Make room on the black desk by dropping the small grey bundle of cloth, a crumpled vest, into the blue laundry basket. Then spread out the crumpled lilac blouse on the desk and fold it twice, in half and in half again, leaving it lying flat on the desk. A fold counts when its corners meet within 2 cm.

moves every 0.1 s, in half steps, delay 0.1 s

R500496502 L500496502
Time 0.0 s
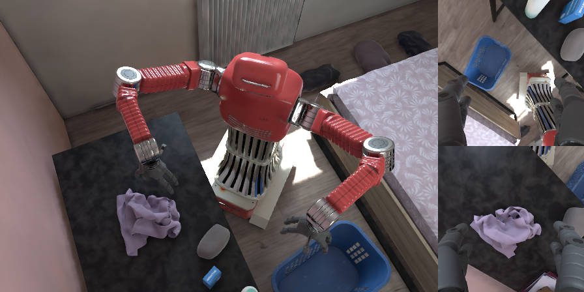C562 R447844391500600500590500457126t518426647i518574647m482574647r482426647e420798467 L578824332500600500410500543126t518574647i518426647m482426647r482574647e634784388

R498500496498498500500t500504500i500496500m500496500r500504500 L494500503t500496500i500504500m500504500r500496500
R492504487496496501500t500507500i500493500m500493500r500507500 L487508506500502500500t500496501i500506502m500506502r500494502
R484512470492494501500t500510500i500490500m500490500r500510500 L469520508t500487504i500520505m500520505r500480505e492518483
R474520453486490504500t500510500i500490500m500490500r500510500 L449532509500504500500t500499500i500501500m500501500r500499500
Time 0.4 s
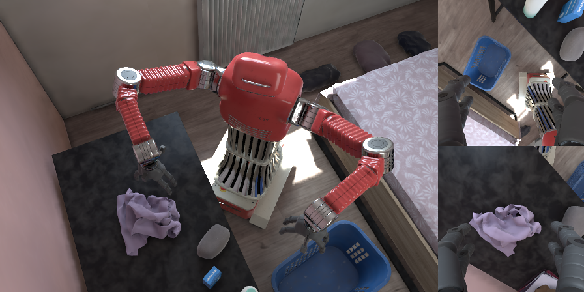C562 R445845389500600498591499459120t518432647i518568647m482568647r482432647e420798467 L575826333500600500410500544124t518570647i518430648m482430648r482570648e634784388

R466528438482486504500t500509500i500490500m500490500r500510500 L433544511500506500500t500496501i500506501m500506501r500494501
R458534429480482505500t500507500i500490500m500490500r500510500e501526480 L419548517500506500500t500488502i500517502m500517502r500483502
R456536423478482505500t500505500i500489500m500489500r500511500e503528477 L416552519500506502500t500503499i500495498m500495498r500505498
R455536419476482505500t500505500i500489500m500489500r500511500e505528475 L415554517498508502500
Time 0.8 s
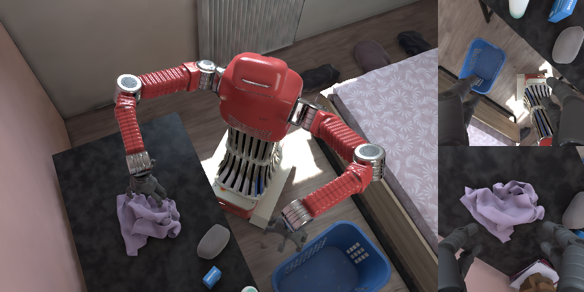C562 R436853372498599483596497471094t518444647i518554647m482554647r482446647e420805461 L557838336500600500412500548098t518560650i518445651m482445651r482555651e624788382

R453536417476482505500t500506500i500489500m500489500r500511500 L414556517498508500500t500510497
R453536421476482505500t500507500i500489500m500489500r500511500 L414554517500506500500
R455536421477482507500t500508500i500489500m500489500r500511500 L415554517500506502500
R455538417475480507500t500508500i500489500m500489500r500511500 L413554515500508502500e431514483
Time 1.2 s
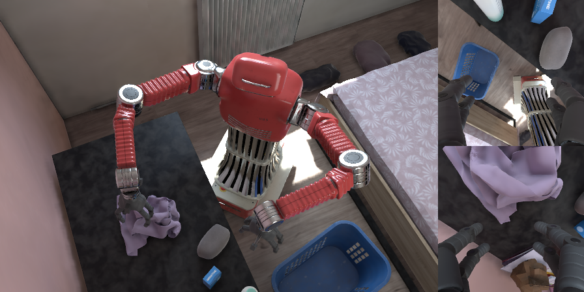C562 R425862353497594467599498485073t518452647i518541647m482541647r482459647e422813454 L538851339501600500415500553122t518569647i518431647m482431647r482569647e611791377

R458534425476482505500t500509500i500488500m500488500r500512500 L415554515500508502500e427514485
R461530434480484505500t500509500i500488500m500488500r500512500 L414554517500508502500e428520487
R471520449484488504500t500509500i500494500m500494500r500506500 L414554517498506500500
R483512466488494502500t500510500i500495500m500495500r500505500 L415554517498506500500
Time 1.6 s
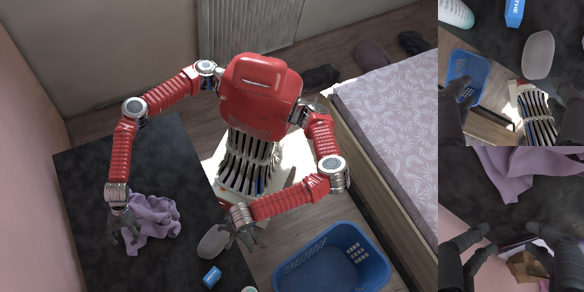C562 R417869338499589454600499498049t518463647i518528647m482528647r482472647e426821447 L519863342500600500418500557122t518570647i518431647m482431647r482569647e594795375

R490504483492496501500t500510500 L419550517500508502500
R495498495t500502499i500496499m500496499r500504499 L431542513500506502500
Rt500508498i500487496m500487496r500513496 L447534511
R502496502t500503500i500499500m500499500r500501500 L467520508498502500500
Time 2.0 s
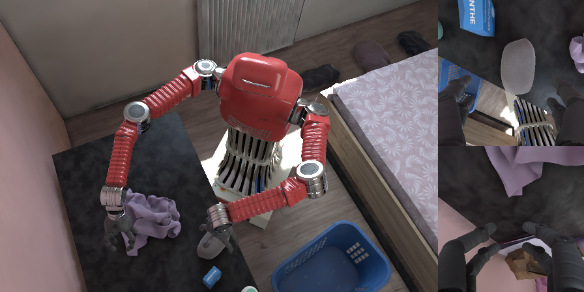C562 R416870336500587451600500499036t518471646i518523646m482523646r482477646e427823446 L504874345500600501420500561122t518570647i518431647m482431647r482569647e580801374

Rt500503500i500497500m500497500r500503500 L483508506
Rt500501501i500506502m500506502r500494502 L494500503
hold
hold
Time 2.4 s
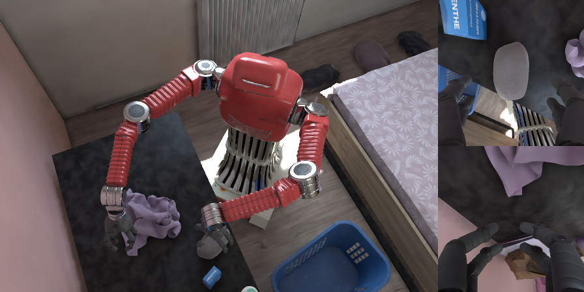C562 R416870336500587451600500499032t518474647i518522646m482522646r482478646e427823446 L501875346500600500421500561122t518570647i518431647m482431647r482569647e577802374

hold
hold
R501494504 L502494502
hold
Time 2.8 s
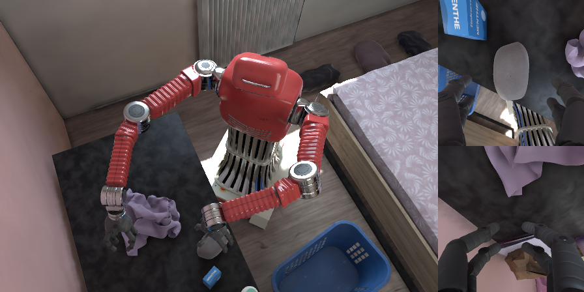C562 R416870336500587451600500499034t518475647i518525647m482525647r482475647e427823446 L501875346500600500421500561122t518570647i518431647m482431647r482569647e577802374

hold
L500496502
hold
hold
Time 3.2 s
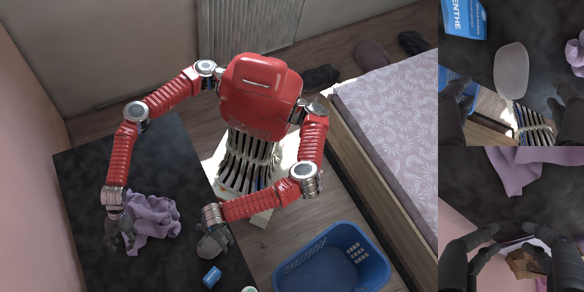C562 R416870336500587451600500499034t518475647i518525647m482525647r482475647e427822446 L501875346500600500421500561122t518570647i518431647m482431647r482569647e577802374

L502504502t500497500i500502500m500502500r500498500
L502516502t500494501i500507502m500507502r500493502
L500534502t500499500i500500499m500500499r500500499
L500548500t500498501i500503501m500503501r500497501e493520495
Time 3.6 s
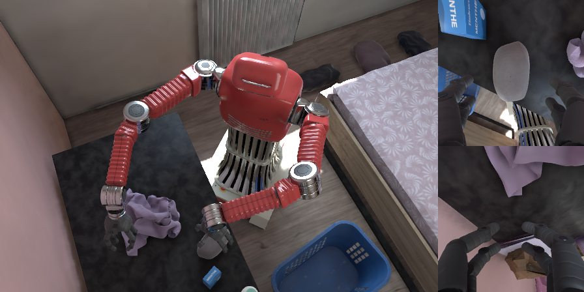C562 R416870336500587451600500499034t518475647i518525647m482525647r482475647e427822446 L502878346500600500421500561115t518566647i518435648m482435648r482565648e578803374

L500564500500502500500t500492501i500512502m500512502r500488502e495526495
L500570502t500500499i500501500m500501500r500499500e495532493
L500566502i500496498m500496498r500504498
L500554502
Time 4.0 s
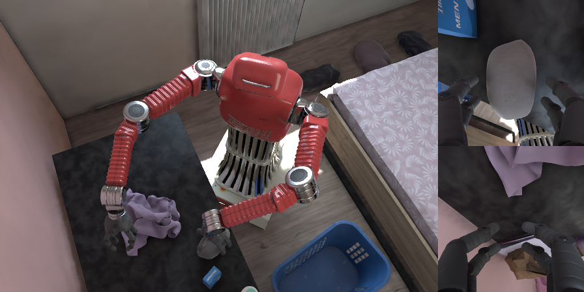C562 R416870336500587451600500499034t518475647i518525647m482525647r482475647e427822446 L501894346500600500421500562110t518564647i518438648m482438648r482562648e575811372

L500538502
L500522502t500501500
L500508500
hold
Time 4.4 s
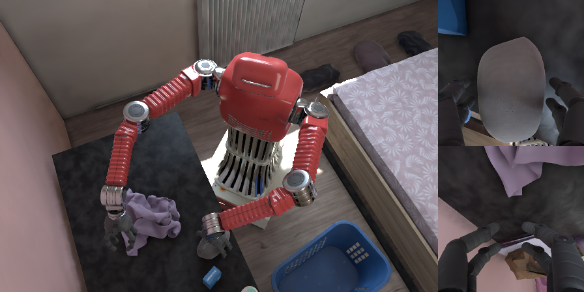C562 R416870336500587451600500499034t518475647i518525647m482525647r482475647e427822446 L501900346500600500421500562117t518567647i518433646m482433646r482567646e575814371

hold
L502496502
Lt500497500i500502500m500502500r500498500
Lt500494500i500506500m500506500r500494500
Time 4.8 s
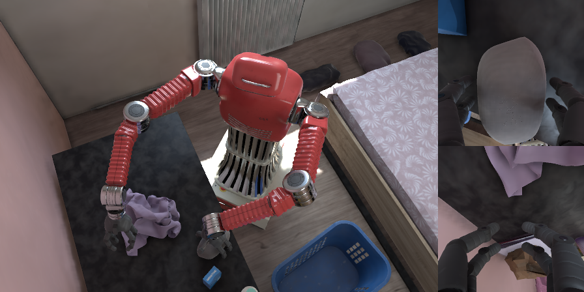C562 R416870336500587451600500499034t518475647i518525647m482525647r482475647e427822446 L501900346500600500421500562117t518566647i518434646m482434646r482566646e575814371

Lt500491500i500509500m500509500r500491500
Lt500490500i500511500m500511500r500489500
Lt500492500i500511500m500511500r500489500
Lt500494500i500511500m500511500r500489500
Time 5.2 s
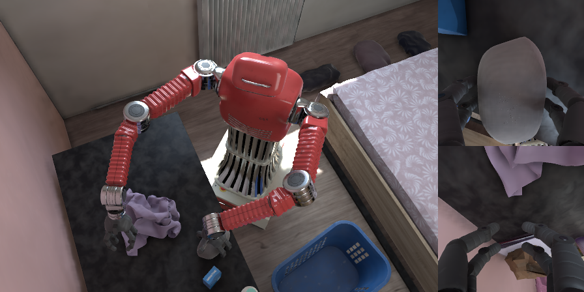C562 R416870336500587451600500499034t518475647i518525647m482525647r482475647e427822446 L501900346500600500421500562096t518556647i518444646m482444646r482556646e575814371

Lt500495500i500511500m500511500r500489500
Lt500495500i500511500m500512500r500489500
Lt500493500i500512500m500513500r500488500
Lt500492500i500512500m500512500r500488500
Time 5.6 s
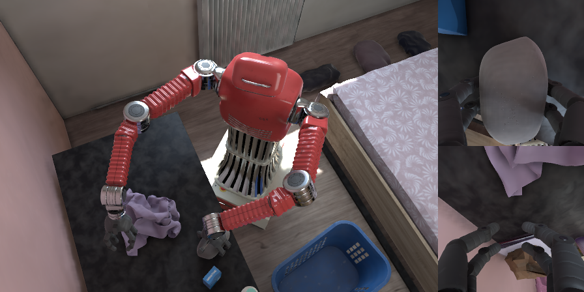C562 R416870336500587451600500499034t518475647i518525647m482525647r482475647e427822446 L502900346500600500421500562078t518550647i518456646m482455646r482545646e575814371

Lt500491500i500512500m500512500r500488500
Lt500491500i500512500m500512500r500493500
Lt500490500i500512500m500503500r500501500
Lt500493500i500499500m500498500
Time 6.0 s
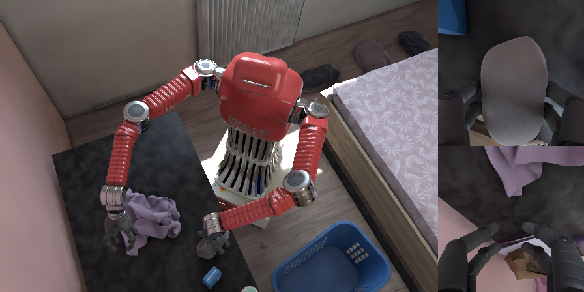C562 R416870336500587451600500499034t518475647i518525647m482525647r482475647e427822446 L501900346500600500421500562062t518542647i518464647m482462647r482541647e575814371

Lt500490499i500515497m500515497r500483498
Lt500480496i500530491m500532492r500466492
Lt500472492i500542484m500543485r500456486
Lt500472491i500539484m500539485r500460485
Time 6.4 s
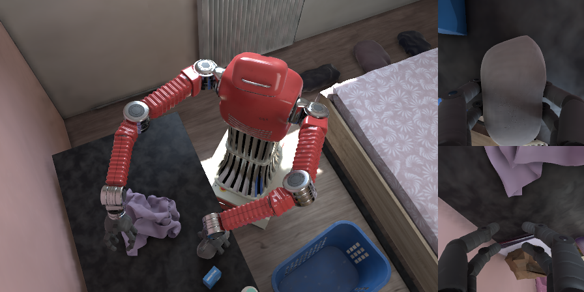C562 R416870336500587451600500499034t518475647i518525647m482525647r482475647e427822446 L501900346500600500421500562041t518532646i518474645m482474645r482529645e575814371

Lt500474492i500535486m500535486r500463486
L500494502t500476493i500533487m500533487r500465486
Lt500477493r500465486
Lt500477492i500533485m500532486
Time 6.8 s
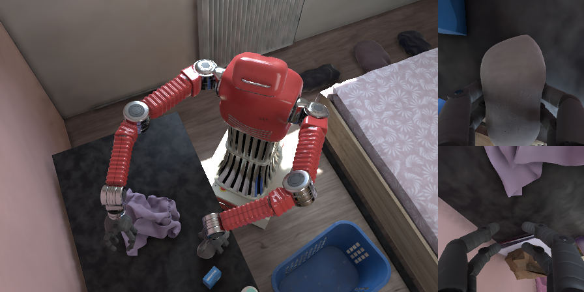C562 R416870336500587451600500499034t518475647i518525647m482525647r482475647e427822446 L501900346500600500421500562030t518526645i518479644m482479644r482524645e575814371

Lt500477492i500534484m500533485r500465485
L500494502
Lt500477492m500533485r500464484
hold
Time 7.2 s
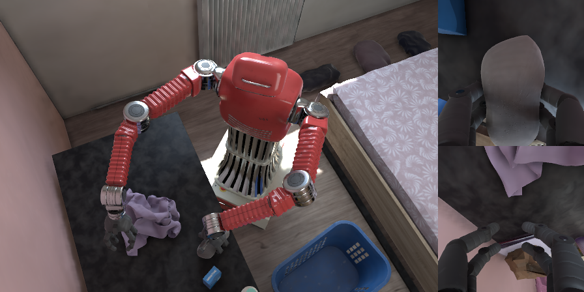C562 R416870336500587451600500499034t518475647i518525647m482525647r482475647e427822446 L501900346500600500421500562028t518525645i518480645m482480644r482524645e575814371

L500494502t500477491i500534484m500533484
Lm500534484
hold
Rt500499500 L502488502
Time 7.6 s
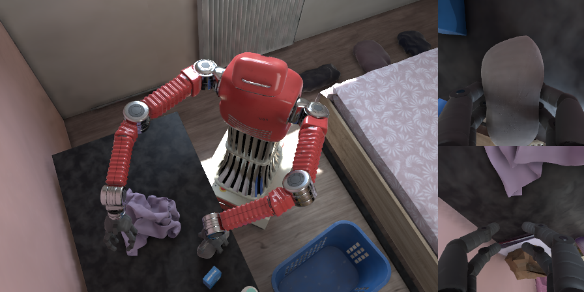C562 R416870336500587451600500499034t518475647i518525647m482525647r482475647e427822446 L501900346500600500421500562028t518524645i518480645m482480645r482523645e575814371

L504476503t500477491
L511458505
L517438508
L530428514
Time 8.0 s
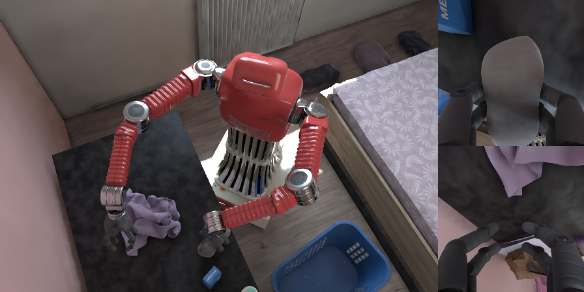C562 R416870336500587451600500499034t518474647i518525647m482525647r482475647e427822446 L503893347500600500421500562028t518524645i518480645m482480645r482524645e578810372

L549430524i500534483e557448505
L569448533e575448506
L586466539
R502494502 L594480544
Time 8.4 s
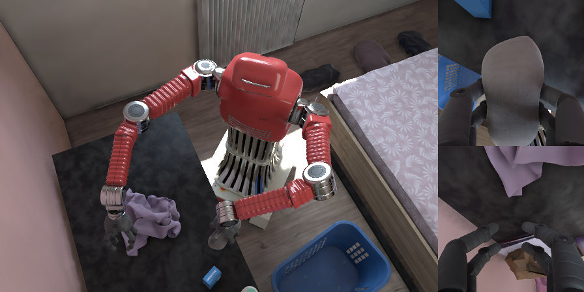C562 R416870336500587451600500499034t518474647i518525647m482525647r482475647e427823446 L515882352500600499421500562028t518524645i518480645m482480645r482524645e589801372

L599486546
L603488547
L601488545502500500500e600488521
L598496542e601510519
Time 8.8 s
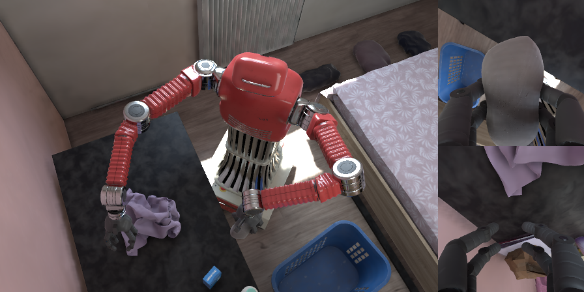C562 R416870336500587451600500499034t518474647i518525647m482525647r482475647e427822446 L539880363499600500421500562028t518524645i518480645m482480645r482524645e617795376

L599506534500500498500e603534517
L597522520e599552515
L594538506500500498500e591558518
L590550496498500496500e583570519
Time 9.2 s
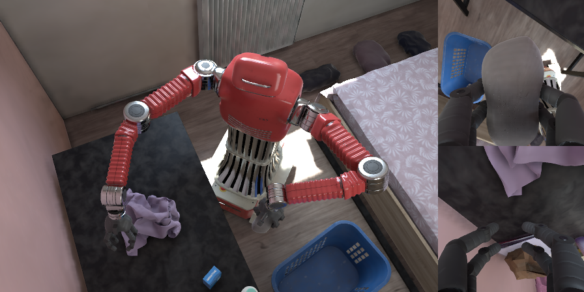C562 R416870336500587451600500499034t518474647i518525647m482525647r482475647e427822446 L561885367500600499421500562028t518524645i518480645m482480645r482524645e639805380

L590556492e580572526
L589558488498500496500e579568534
L589558488496500497500e570564539
L589560488496500497500e566556544
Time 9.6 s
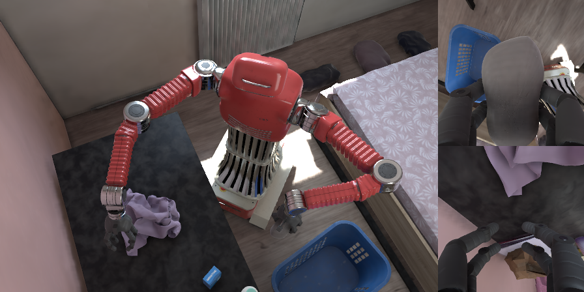C562 R416870336500587451600500499034t518474647i518525647m482525647r482475647e427823446 L580899364502600497421504562028t518524645i518480645m482480645r482524645e657821387

L588558491496500497500e561554553
L590558490496500497500
L591560488
R500498502 L587558489496500499500
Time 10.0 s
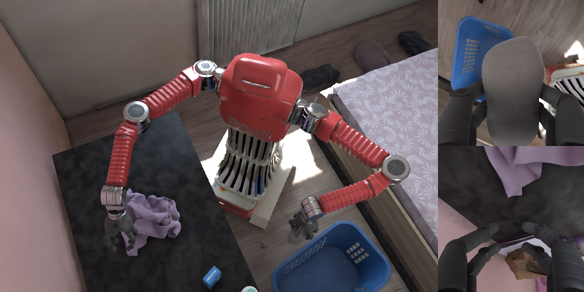C562 R416870336500587451600500499034t518474647i518525647m482525647r482475647e427823446 L600913361504600494422506562028t518524645i518480645m482480645r482524645e669832398

R500506502e502496498 L588562491496500497500
R500516500 L581566489496500497500
R500526498 L575574488
R500542498 L567582489498500498500
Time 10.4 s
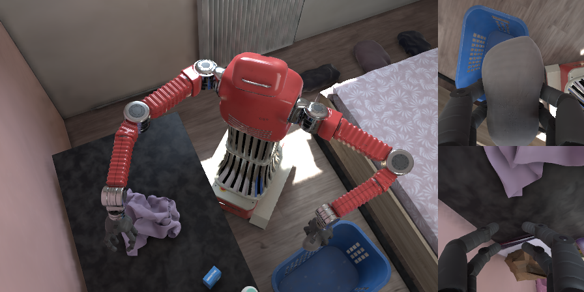C562 R416872336500587451600500499034t518474647i518525647m482525647r482475647e427822446 L616927359505600492422509562028t518524645i518480645m482480645r482524645e675835406

R501546496 L559586488496500499500
R501548496 L553586489496500499500e491514489
R501550496 L553590491e486520484
R501548494 L553592491498500498500e481526476
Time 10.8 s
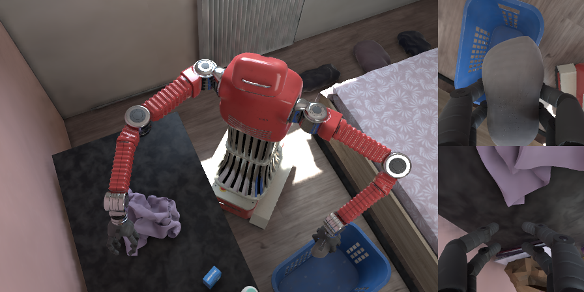C562 R416885334500587452600500499034t518474647i518525647m482525647r482475647e428830444 L630949355506599491422511561028t518524645i518480645m482480645r482524645e674839405

R501540496500502500500 L553592489496500499500
R500530500 L553590489496500499500
R500520500 L553590491
R500508500 L551590491498500498500
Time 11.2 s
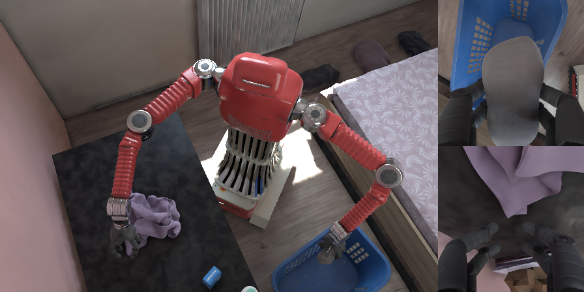C562 R416893334499588452600500498034t518474647i518525647m482525647r482475647e429834443 L642971353508599489422513561028t518524645i518480645m482480645r482524645e667846398

L551590489496500499500e465556476
L553592489
L555592491498500498500
L551584489496500499500
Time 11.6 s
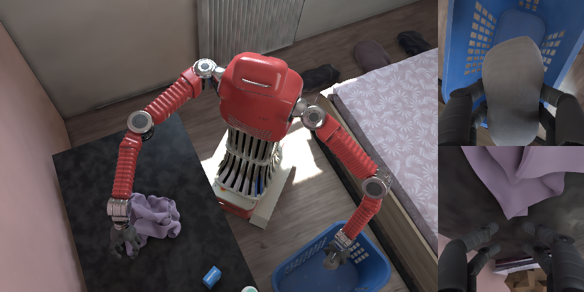C562 R416893334499587452600500498034t518474647i518525647m482525647r482475647e429834443 L654992350508599488422514561028t518524645i518480645m482480645r482524645e658860393

L545572490
L535556491498500498500
L524536495
L514518496
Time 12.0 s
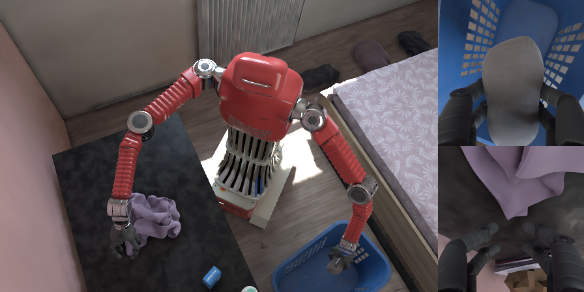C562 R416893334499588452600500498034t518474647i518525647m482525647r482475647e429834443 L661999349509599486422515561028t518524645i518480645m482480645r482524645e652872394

hold
L502496500
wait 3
L500496500
hold
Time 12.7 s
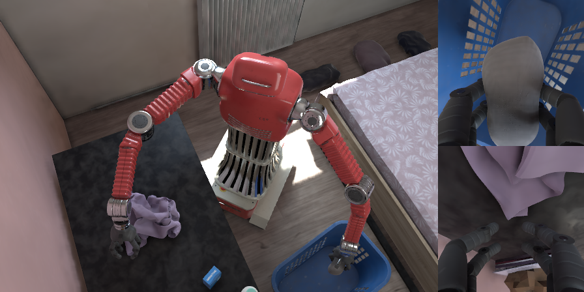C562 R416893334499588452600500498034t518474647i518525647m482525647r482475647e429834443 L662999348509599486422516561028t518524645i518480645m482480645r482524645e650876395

L500498500
hold
hold
hold
R500500500 Lt501481494i500529487m500528488r500469488
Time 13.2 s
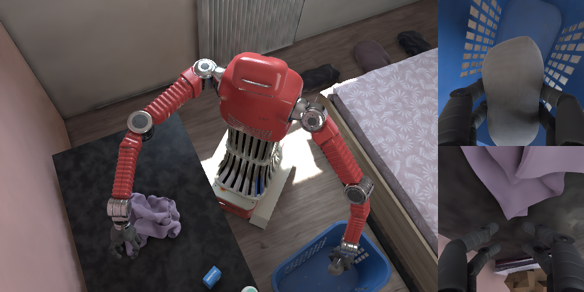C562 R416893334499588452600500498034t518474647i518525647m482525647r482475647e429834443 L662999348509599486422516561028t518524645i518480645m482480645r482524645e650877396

R500506500 Lt501502501i500503500m500503500r500494500
R500516502 Lt500527503i500471504m500471504r500525503
R500522502 Lt500530501i500461501m500461501r500535500
R500524502500498502500 Lt500531498i500461497m500462497r500534497
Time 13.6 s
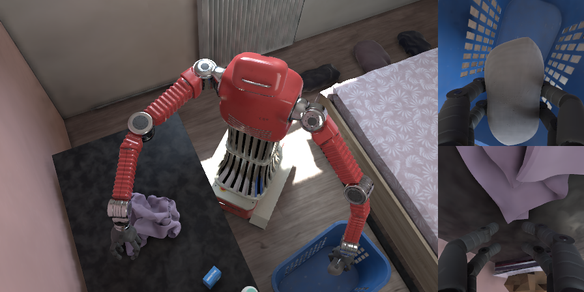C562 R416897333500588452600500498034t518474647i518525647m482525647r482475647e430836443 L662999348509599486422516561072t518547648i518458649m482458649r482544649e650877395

R500522502 Lt500516498i500479497m500479497r500524496
R498516502 Lt500505499i500494498m500494498r500507498
R498508500 Lm500501500r500499500
R500506502i500501500 Lr500496501
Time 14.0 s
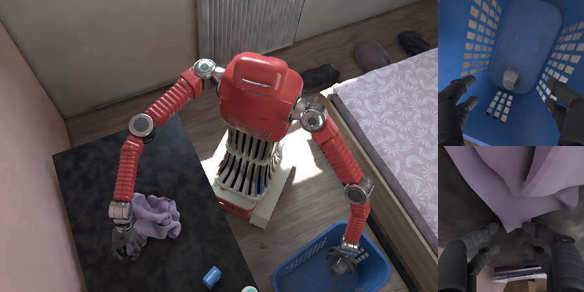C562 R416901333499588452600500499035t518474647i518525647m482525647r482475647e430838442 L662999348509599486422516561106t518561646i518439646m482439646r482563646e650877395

R500506502 Lt500499500
hold
Lr500499500
hold
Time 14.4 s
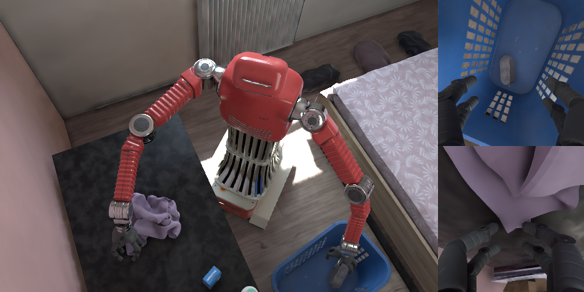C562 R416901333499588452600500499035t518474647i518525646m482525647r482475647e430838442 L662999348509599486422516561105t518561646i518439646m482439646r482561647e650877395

Rt500501500
hold
Ri500502501
hold
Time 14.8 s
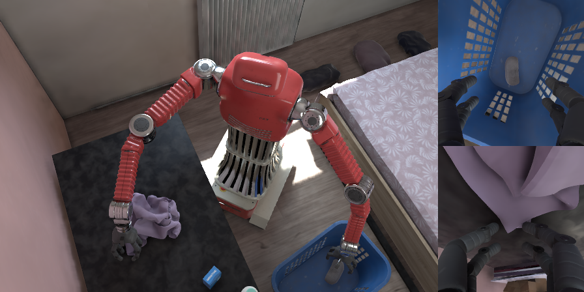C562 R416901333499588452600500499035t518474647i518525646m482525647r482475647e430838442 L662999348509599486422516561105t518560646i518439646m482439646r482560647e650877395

hold
hold
Rt500502500i500500501m500498500r500502500 L500486500496496501500t500499500i500502500m500502500r500498500
Rt500505500i500496501m500494500r500506500 L500472500494494503500t500496500i500506500m500506500r500495500
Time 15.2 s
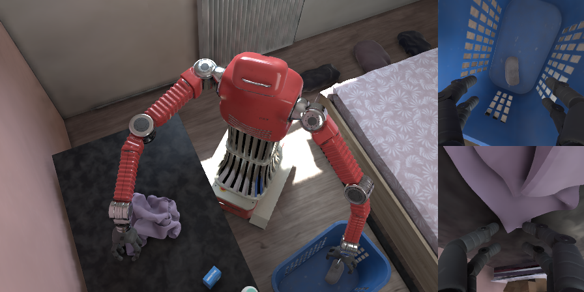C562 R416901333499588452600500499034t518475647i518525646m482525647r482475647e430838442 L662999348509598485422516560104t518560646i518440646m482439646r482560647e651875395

Rt500505500 L500458500493490505500t500492500i500509500m500509500r500492500
Rt500505500i500496500m500494500r500506500 L500448502489486506500t500490500i500511500m500511500r500490500
Rt500505500i500495500m500494500r500506500 L499442504489486506500t500491500i500511500m500511500r500489500e541438505
Rt500505500i500495500m500494500r500506500 L497436506489484507500t500494500i500511500m500511500r500488500e556446527
